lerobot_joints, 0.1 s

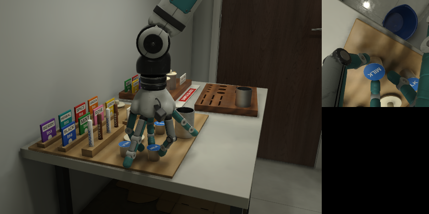R joints -21 48 97 0 35 45, 575 202 842, 0 0 -100, 91 -41 0, 41, tips 0 -28 147, 111 -36 131, 17 24 146, -16 22 147, -112 -37 130. Torso joints 731. Base. Camera 329 819 1174, 33 -89 -33, -94 -35 1
{"j1.pos": -21.3, "j2.pos": 48.0, "j3.pos": 97.2, "j4.pos": 0.4, "j5.pos": 34.8, "j6.pos": 44.9, "grip.pos": 26, "thumb_x.pos": 0.0, "thumb_y.pos": -28.1, "thumb_z.pos": 146.7, "index_x.pos": 111.2, "index_y.pos": -36.2, "index_z.pos": 130.7, "middle_x.pos": 17.2, "middle_y.pos": 24.1, "middle_z.pos": 146.4, "ring_x.pos": -16.1, "ring_y.pos": 22.5, "ring_z.pos": 147.1, "little_x.pos": -112.2, "little_y.pos": -36.9, "little_z.pos": 129.7, "t1.pos": 731.2, "forward.pos": 0.0, "left.pos": 0.0, "turn_left.pos": 0.0}

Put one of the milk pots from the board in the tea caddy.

{"j1.pos": -21.3, "j2.pos": 48.2, "j3.pos": 97.3, "j4.pos": 0.4, "j5.pos": 34.4, "j6.pos": 45.0, "grip.pos": 20, "thumb_x.pos": 0.0, "thumb_y.pos": -23.1, "thumb_z.pos": 146.7, "index_x.pos": 113.5, "index_y.pos": -36.8, "index_z.pos": 128.3, "middle_x.pos": 14.7, "middle_y.pos": 20.0, "middle_z.pos": 146.4, "ring_x.pos": -12.6, "ring_y.pos": 17.4, "ring_z.pos": 146.5, "little_x.pos": -112.6, "little_y.pos": -37.1, "little_z.pos": 129.4, "t1.pos": 731.3, "forward.pos": -0.1, "left.pos": -0.1, "turn_left.pos": 0.0}
